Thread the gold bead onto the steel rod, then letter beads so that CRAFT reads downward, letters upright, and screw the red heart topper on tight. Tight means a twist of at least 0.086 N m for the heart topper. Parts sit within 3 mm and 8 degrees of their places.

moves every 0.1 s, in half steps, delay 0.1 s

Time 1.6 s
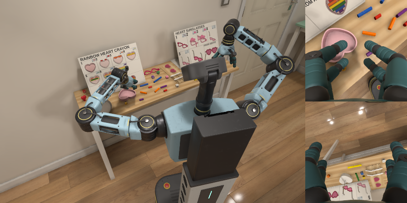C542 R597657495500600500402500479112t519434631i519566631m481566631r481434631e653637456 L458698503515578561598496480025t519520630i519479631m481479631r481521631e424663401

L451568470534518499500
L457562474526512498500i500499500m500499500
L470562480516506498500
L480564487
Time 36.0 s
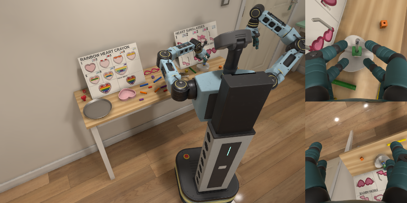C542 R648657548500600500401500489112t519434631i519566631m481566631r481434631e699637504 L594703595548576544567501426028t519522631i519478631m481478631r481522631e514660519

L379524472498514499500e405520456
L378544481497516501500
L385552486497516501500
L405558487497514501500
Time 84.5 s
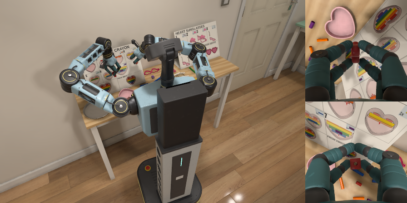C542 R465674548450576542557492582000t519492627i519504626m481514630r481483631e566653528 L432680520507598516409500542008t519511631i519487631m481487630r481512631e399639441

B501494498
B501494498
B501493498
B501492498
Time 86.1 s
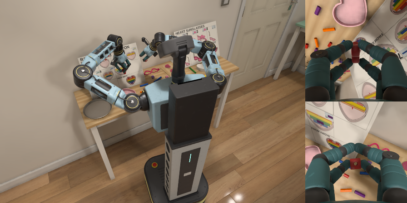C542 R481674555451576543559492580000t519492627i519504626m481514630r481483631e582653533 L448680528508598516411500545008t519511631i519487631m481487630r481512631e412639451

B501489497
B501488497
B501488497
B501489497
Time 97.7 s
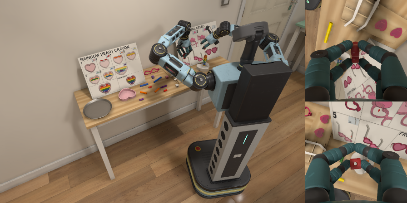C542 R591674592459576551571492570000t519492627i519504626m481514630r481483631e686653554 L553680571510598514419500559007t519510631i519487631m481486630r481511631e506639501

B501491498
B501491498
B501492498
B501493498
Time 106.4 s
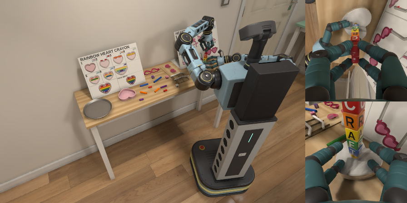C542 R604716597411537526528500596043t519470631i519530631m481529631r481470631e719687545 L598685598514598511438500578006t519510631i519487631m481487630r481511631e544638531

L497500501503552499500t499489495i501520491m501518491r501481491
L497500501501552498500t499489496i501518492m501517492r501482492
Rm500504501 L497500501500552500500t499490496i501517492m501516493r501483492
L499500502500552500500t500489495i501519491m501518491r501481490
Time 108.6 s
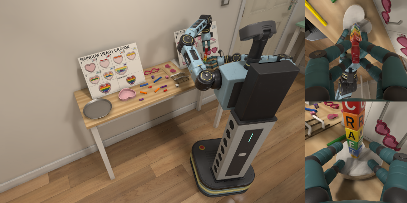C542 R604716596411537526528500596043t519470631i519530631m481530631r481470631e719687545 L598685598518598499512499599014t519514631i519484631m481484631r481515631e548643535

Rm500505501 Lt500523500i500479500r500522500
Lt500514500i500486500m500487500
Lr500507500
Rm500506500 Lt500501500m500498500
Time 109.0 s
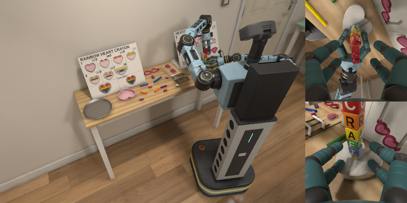C542 R604716597411537527529500596043t519470631i519530631m481530631r481470631e719687546 L598685598518598499512499599058t518538631i519464631m481464631r481536631e548643535

L502498497498500492500
L506496494497500476500
L508492491496500463500
L508490488494500455500
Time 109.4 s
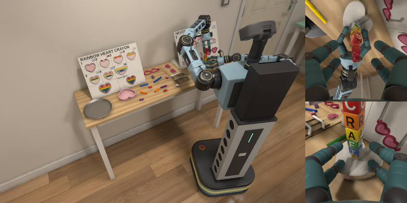C542 R604716596411537526528500596043t519470631i519530631m481530631r481470631e719687546 L599684598525597497512500599059t518538631i519463631m481462631r481537631e547644535

L508490484494500455500
L511490473494500458500
Rm500505501 L519492467495500468500
L529494464497500479500
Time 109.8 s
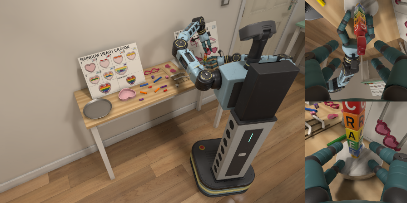C542 R604716596411537526528500596043t519470631i519530631m481530631r481470631e719687545 L601683595547588495512499599059t518538631i519463631m481462631r481537631e539649533

Rr500498501 L530498462
L523500458
L507500454
L487500455
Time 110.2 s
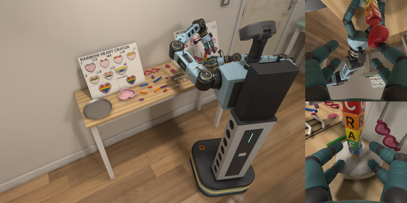C542 R604716596411537526528500596043t519470631i519530631m481530631r481470631e719687546 L605682588553585494512499599060t519539631i519463631m481462631r481537631e534650531

L471500464t500498500
L459500478
L453502498t500497500
Rm500505501 L456502516
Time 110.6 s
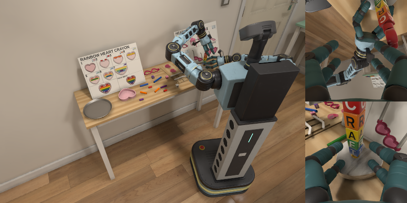C542 R604716596411537526528500596043t519470631i519530631m481530631r481471631e719687546 L601682583553585494512499599059t518538631i519463631m481462631r481537631e528651527

L466502533e512498511
Rr500497500 L484502542t501501500e527494521
L504500544t501502500
L522500539
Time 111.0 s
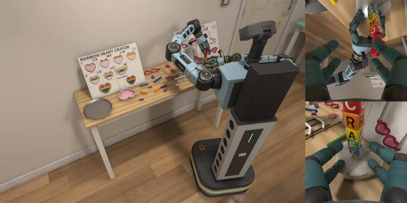C542 R604716596411537526528500596043t519470631i519530631m481530631r481470631e719687545 L596682588553585493512500599057t519535631i519463631m481462631r481537631e528651527

L537500524t500503500
L545500508t500503500
L544500488t499502500
L537500474
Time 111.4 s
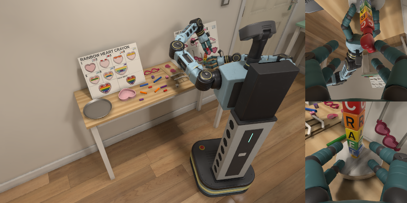C542 R604716597411537527528500596043t519470631i519530631m481530631r481470631e719687546 L602682592553585493512500599060t519539631i519463631m481462631r481537631e534650531

Rr500497501 L522500459
L504500455
L486500457
L468500465t500498500
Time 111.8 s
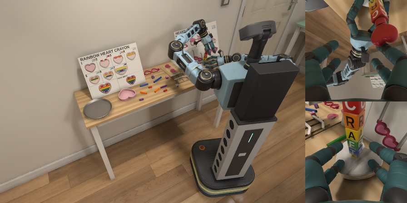C542 R604716597411537526528500596043t519470631i519530631m481530631r481470631e719687546 L605682586553585494512499599062t518541631i519463631m481462631r481537631e532650529

L457500481t500497500
R499508497 L452500499
L458500520t501498499
L470500535
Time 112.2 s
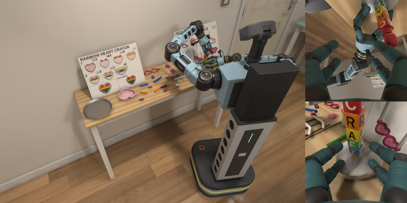C542 R604716596411537527528500596043t519470631i519530631m481531631r481470631e719687546 L599682583553585494512499599058t518537631i519463631m481462631r481537631e527650526

Rm500504500 L488502543
L507502543t500502500
L524500535
Rm500503500 L539500524t500503501
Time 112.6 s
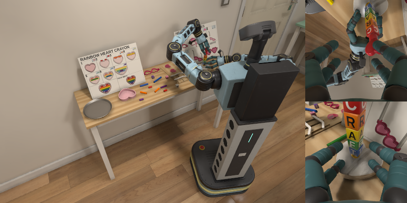C542 R604716596411537526528500596043t519470631i519530631m481531631r481470631e719687545 L597682590553585493512500599057t519536630i519463631m481462631r481537631e530651528

Rr500496500 L544500506t500503501
L545500487
L534500470t499501501
Rm500503501 L521498458
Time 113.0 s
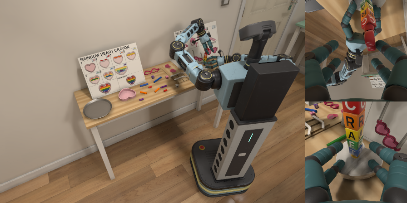C542 R604716597411536526528500596043t519470631i519530631m481530631r481470631e719687545 L603683591553585494512500599061t519540631i519463631m481462631r481537631e534651531

L501498455t499499500
L483500457t500498500
L466500468t500497500
L456500483t500496500
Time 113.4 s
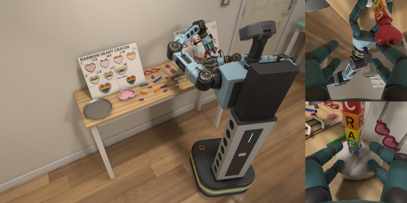C542 R604716597411536527529500596043t519470631i519530631m481530631r481470631e719687545 L604682584553585494512499599062t518541632i519463631m481462631r481537631e530650528

L453502502t501496499
L460502521e500498500
L474502536
Rm500502500 L490500544t500501500
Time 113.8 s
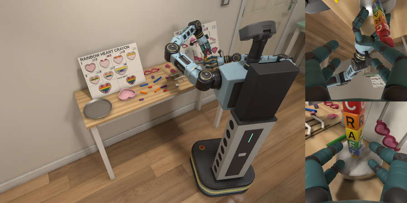C542 R604716597411536527529500596043t519470631i519530631m481530631r481470631e719687545 L597682585553585494512500599056t519535631i519463631m481462631r481537631e526651526

L510500543t500502500
Rr500497501 L527500535t500503500
L540500519t500504501
L547500502t500504501
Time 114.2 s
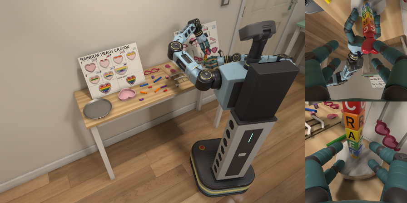C542 R604716597411537527529500596043t519470631i519530631m481530631r481470631e719687545 L598682592553585493512500599058t519536631i519463631m481462631r481537631e532651529

L543500486
L533500469
L516500458
L498500453t500499500
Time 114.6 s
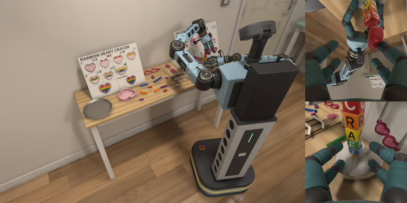C542 R604716597411536526528500596043t519470631i519530631m481530631r481470631e719687545 L605683589552585494512500599062t519541632i519463631m481462631r481537631e534650531

L480500458t499498499
Rr500498500 L465500470t499496499
L456500487
L452500507t501497500
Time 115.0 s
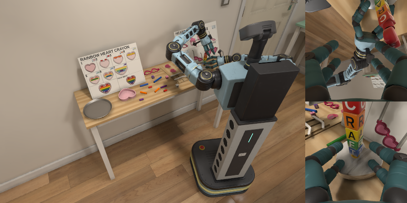C542 R604716597411536527528500596043t519470631i519530631m481531631r481470631e719687545 L602683583553585494512499599060t518539631i519463631m481462631r481537631e528650527

Rm500501500 L461502522
L476502537
L494502542
L513500542t500502501
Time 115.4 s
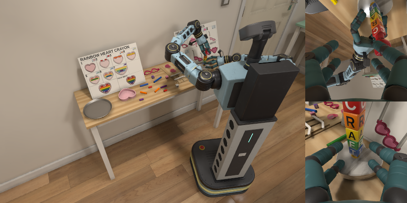C542 R604716597411536527529500596043t519470631i519530631m481531631r481470631e719687545 L596683587553585493512500599057t519535631i519463631m481462631r481537631e527651526

Rm500500501 L517496535501488506500
L508492524500470514500t500504501
L500490514501448524500t500503500
L503494507498428532500
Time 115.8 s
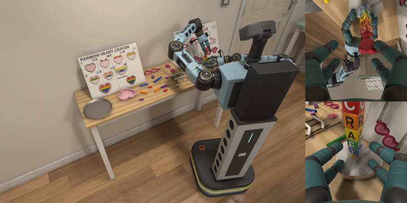C542 R604716597411536527529500596043t519470631i519530631m481530631r481469631e719687545 L598682593549587498503501600059t519538632i519463631m481462631r481537631e532650530

Rm500501500 L511498505494416537500t500500499e527438492
L516500506488410540500
L514502512482408538500
L510504514478408536500
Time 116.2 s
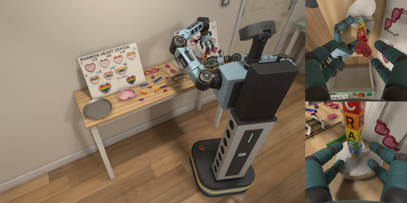C542 R604716597411536527529500596043t519470631i519530631m481530631r481470631e719687545 L599682594527595512457501590059t519538631i519463631m481462631r481537631e535641528

L505508518473408533500
L499512519471410529500
L496512514476426522500
Rr500499501 L497510508484454513500
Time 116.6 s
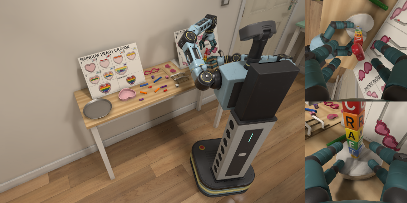C542 R604716597411536527529500596043t519470631i519530631m481530631r481469631e719687546 L599684597505600504418501557059t519538631i519463631m481462631r481537631e550636532

hold
L498502499
hold
hold
L497500501502472501500t500494500i500506500m500506500r500494500
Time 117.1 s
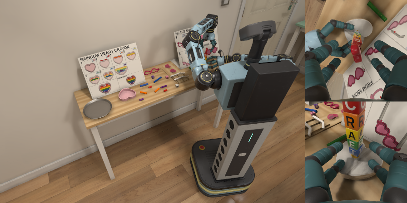C542 R604716597411536526528500596043t519470631i519530631m481531631r481470631e719687545 L599685598500600500410500544059t519538631i519463631m481462631r481537631e556637534

Rm500499500 L497500501500446500500t500495500i500505500m500505500r500495500
L497500501500448500500t500495500i500505500m500505500r500495500
Lt500495500i500505500m500505500r500495500
Lt500495500i500505500m500505500r500495500
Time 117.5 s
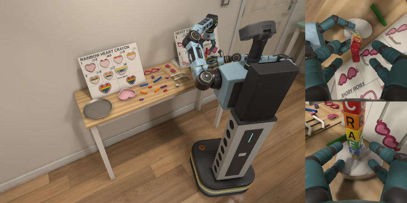C542 R604716597411536526528500596043t519470631i519530631m481531631r481470631e719687545 L598685598500600500403500525050t519533631i519467631m481467631r481533631e557636534

Rr500498500 Lt500495500i500505500m500505500r500495500
Lt500495500i500505500m500505500r500494500
Lt500496500i500505500m500505500r500494500
Lt500496500i500506500m500505500r500494500
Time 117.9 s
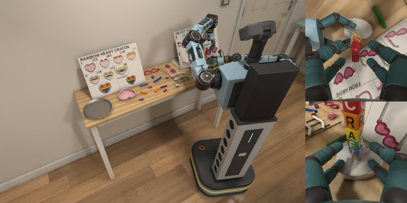C542 R604716597411536526528500596043t519470631i519530631m481531631r481470631e719687545 L598685598500600500402500520039t519527631i519472631m481472631r481528631e557636534

Rr500499500 Lt500496500i500506500m500505500r500494500
Rm500499500 Lt500496500i500506500m500505500r500494500
Lt500496500i500506500m500505500r500494500
Lt500496500i500506500m500505500r500494500
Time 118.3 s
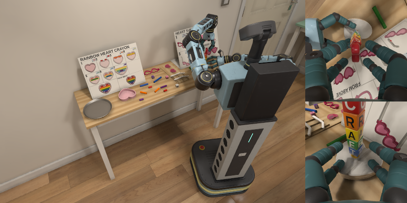C542 R604716597411536527529500596043t519470631i519530631m481530631r481470631e719687545 L598685598500600500402500520027t519522631i519479631m481478631r481520631e557636534

Lt500496500i500506500m500505500r500494500
Rm500498499 Lt500496500i500506500m500505500r500494500
Lt500496500i500506500m500505500r500495500
Lt500496500i500501499m500505500
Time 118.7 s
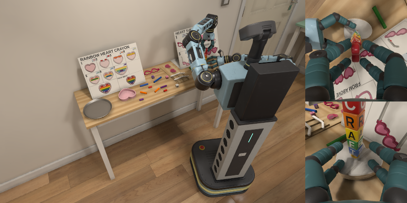C542 R604716597411536527529500596043t519470631i519530631m481530631r481470631e719687545 L598685598500600500402500520016t519517631i519485632m481483631r481514631e557636534

Lt500496500m500501500r500500499
Rm500498500 Lt500496500i500499499r500500499
Lt500498499i500508498m500507498r500492497
Lt500493496i500518493m500516493r500483493
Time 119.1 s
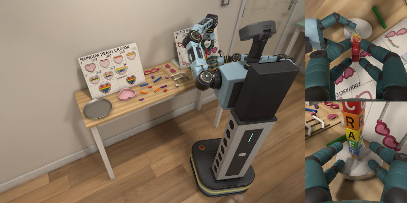C542 R604716597411536526528500596043t519470631i519530631m481531631r481470631e719687545 L598685598500600500402500520012t519513631i519485631m481485632r481513631e557636534

L499500497t500488494i500525488m500524488r500476488
Lt500486493i500525487m500525487r500476487
L498498496500504500500i500523488
Rm500498500 L498498496500534500500
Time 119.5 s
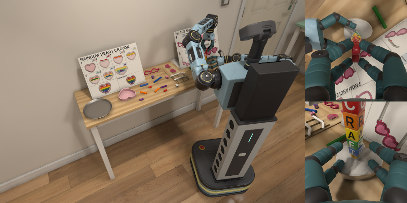C542 R604716597411536526528500596043t519470631i519530631m481530631r481470631e719687545 L598685598500600500402500520008t519512630i519488631m481487631r481511631e557636534

L499498497500570500500
Rr500500501 L499498497500598500500
L498498496500610500500
L498498496500612500500
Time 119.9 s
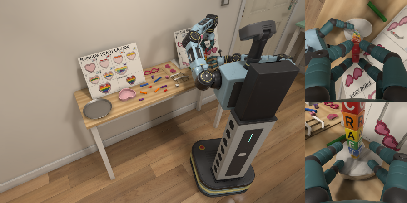C542 R604716597411536527528500596043t519470631i519530631m481530631r481469631e719687545 L598685598500600500413500548008t519512630i519488631m481487631r481511631e556637535

L497498498500614500500
Rm500498500 L497498498500614500500
Rr500501500 L497498498500614500500
L497498498500612500500e501506503
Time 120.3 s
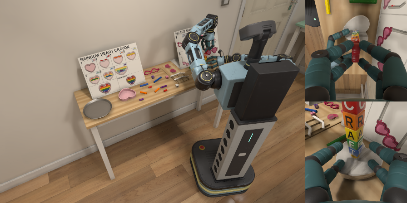C542 R604716597411536526528500596043t519470631i519530631m481530631r481470632e719687545 L598685598500600500459500591008t519512630i519488631m481487631r481511631e555639535

L497498498500612500500
Rr500501499 L497498498500614500500
L497498498500614500500
L497498498501614498500
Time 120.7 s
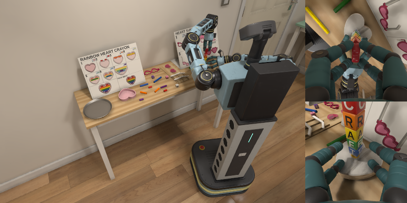C542 R604716597411536526528500596043t519470631i519530631m481530631r481470631e719687545 L599685598500600500522500597008t519512630i519488631m481487631r481511631e555640536

Rm500498500 L497498498501614498500
L497498498500614500500
L497498498500614500500
L497498498500612500500
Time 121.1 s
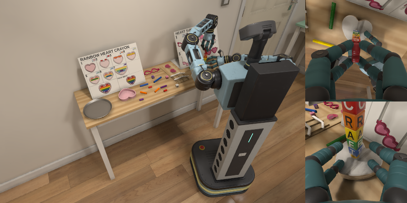C542 R604716597411536527529500596043t519470631i519530631m481530631r481469631e719687545 L598685598500600500577500564008t519512630i519488631m481487631r481511631e554642536

Rr500502500 L496498499501612498500
L496498499501614498500
L497498501500614500500
L497498501500614500500
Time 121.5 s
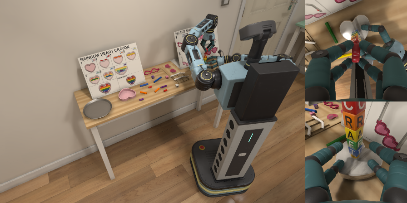C542 R604716597411536527529500596043t519470631i519530631m481530631r481469631e719687546 L598685598500600500600500505008t519512630i519488631m481487631r481511631e554644537

Rr500502500 L498498499500614500500
L498498499500614500500
L498498499500614500500e503500499
L498498499500614500500
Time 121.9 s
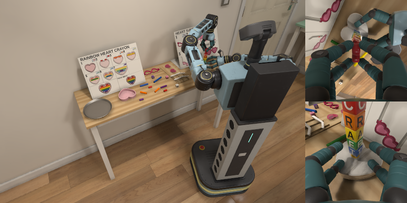C542 R604716597411536527529500596043t519470631i519530631m481530631r481470631e719687546 L598685598500600500583500444008t519512630i519488631m481487631r481511631e554645538

L498498499500606500500
L498498499500578500500
hold
hold
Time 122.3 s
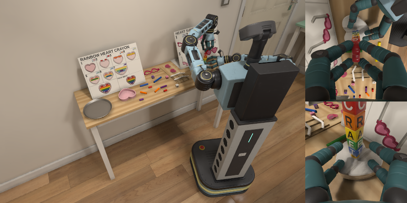C542 R604716597411536527529500596043t519470631i519530631m481530631r481470631e719687546 L598685598500600500537500407008t519512630i519488631m481488631r481512631e554645538

hold
Rr500503500
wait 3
L500496500
hold
hold
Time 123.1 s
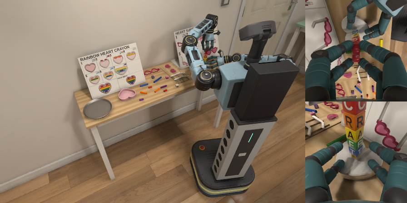C542 R604716597411536527529500596043t519470631i519530631m481530631r481470631e719687545 L598685598500600500531500405008t519512630i519488631m481488631r481512631e554646538

L499496497t499488495i500524488
hold
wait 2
L498496499500530500500
L498496499500560500500
